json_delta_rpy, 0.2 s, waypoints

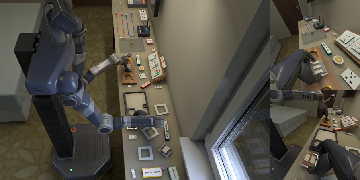R 409 -117 54, -50 0 -87, 0 100 0, 40, tips 15 9 124, 16 85 125, 6 44 74, -10 40 66, -22 39 60. L 409 387 57, 44 0 -90, 1 -100 1, 30, tips 15 -16 124, 15 -78 125, 6 -45 62, -10 -42 56, -22 -42 51. Base. Camera 257 -897 1327, 11 63 -77, 99 -11 6

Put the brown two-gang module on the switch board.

{"right": {"position": {"x": -14.1, "y": -0.5, "z": -24.0}, "rotation": {"roll": -0.1, "pitch": 0.1, "yaw": 0.1}, "grip": 0.41, "thumb": {"thumb_x": 0.0, "thumb_y": 2.4, "thumb_z": 0.0}, "index": {"index_x": 0.0, "index_y": -2.4, "index_z": 0.0}, "middle": {"middle_x": -0.2, "middle_y": 0.0, "middle_z": 0.5}, "ring": {"ring_x": -0.1, "ring_y": 0.1, "ring_z": -0.3}, "little": {"little_x": 0.4, "little_y": -0.5, "little_z": -0.6}}, "left": {"position": {"x": 2.0, "y": -0.2, "z": -6.0}, "rotation": {"roll": 0.1, "pitch": -1.3, "yaw": 0.0}, "grip": 0.16, "thumb": {"thumb_x": 1.0, "thumb_y": -17.6, "thumb_z": -3.1}, "index": {"index_x": 2.3, "index_y": 16.9, "index_z": -3.1}, "middle": {"middle_x": 0.0, "middle_y": 0.0, "middle_z": -0.1}, "ring": {"ring_x": -0.5, "ring_y": 0.5, "ring_z": 0.5}, "little": {"little_x": 0.6, "little_y": 0.9, "little_z": 0.7}}, "base": {"forward": 0.1, "left": 0.1, "turn_left": 0.0}}
